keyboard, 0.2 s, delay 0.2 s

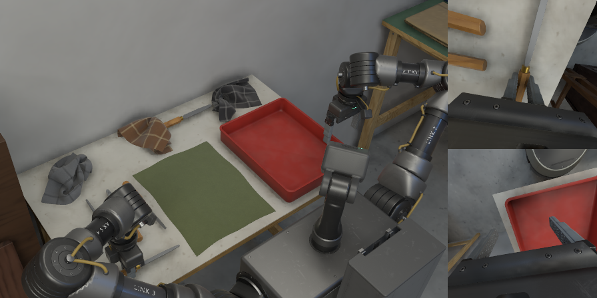R 385 1082 1221, 0 100 0, -80 0 -60, 107. L -202 1194 795, 1 100 0, 56 0 -83, 19. Base. Camera 1212, 2 69 72, 100 -3 0

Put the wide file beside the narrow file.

R> a29 r5 w8 e7 x11 L> d14 r26 w26 x19
